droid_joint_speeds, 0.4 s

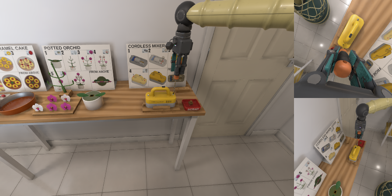R joints 128 27 67 92 -57 -86 -57, 746 -47 240, 1 0 -100, 91 41 1, 30. Torso joints 504. Camera 135 13 516, 78 12 -61, 16 -99 0

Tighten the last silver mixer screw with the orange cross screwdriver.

[0.23, -0.12, -0.34, -0.01, 0.24, 0.19, 1.92, 0.81, -0.005]
